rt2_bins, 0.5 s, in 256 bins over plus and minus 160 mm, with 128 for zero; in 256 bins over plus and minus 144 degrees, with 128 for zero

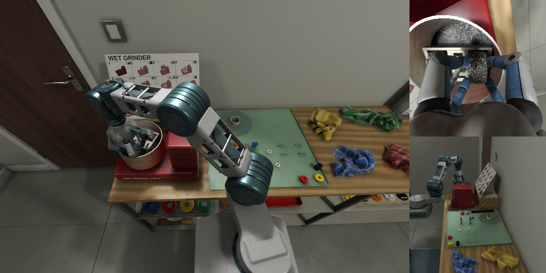R 426 463 181, 0 0 -100, -41 91 0, 53, tips 0 -36 156, 37 0 157, 0 36 157, -37 0 157. Base. Camera 16 163 774, 62 0 -79, -1 -100 0

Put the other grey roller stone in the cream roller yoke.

0 128 128 123 128 128 128 195 128 128 128 128 128 128 128 128 128 128 128 128 128 128 128
